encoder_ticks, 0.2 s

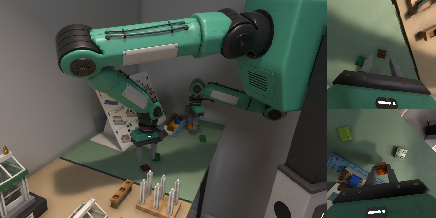R joints 29 -2 -56 83 24 -102 -34, 475 90 52, -1 0 -100, -100 -4 1, 31. L joints 19 84 -74 127 44 -53 66, 263 410 54, 0 -1 -100, -15 99 -1, 50. Torso joints 791. Base. Camera -521 694 608, 85 -37 -38, -37 -93 7
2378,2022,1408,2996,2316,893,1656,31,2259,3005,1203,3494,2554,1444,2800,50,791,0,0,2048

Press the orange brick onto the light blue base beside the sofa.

2420,2003,1477,2898,2302,921,1726,21,2259,3006,1203,3494,2554,1445,2800,50,791,0,0,2048
